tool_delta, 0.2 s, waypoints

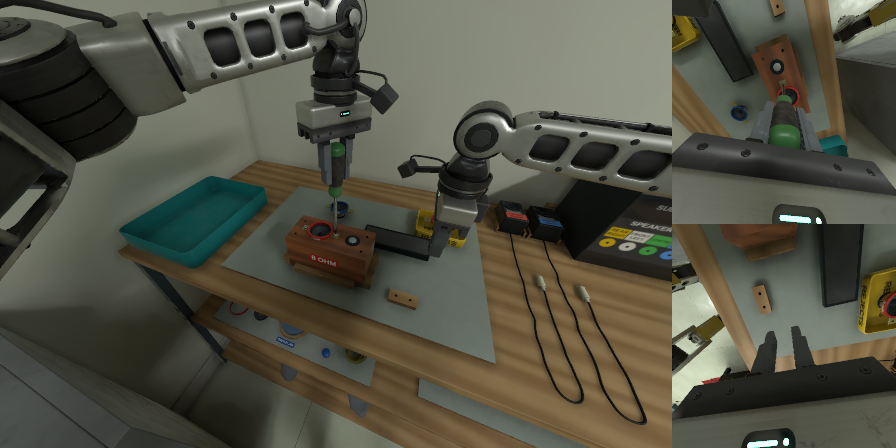R 189 302 298, 0 100 -1, 36 1 93, 22. L -1 193 371, 0 100 0, -82 0 -57, 29. Base. Head 0 40. Camera 1295, 0 64 77, 100 0 0

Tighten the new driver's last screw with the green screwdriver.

R500500500500500500500 L501499500501500440471 B500500500
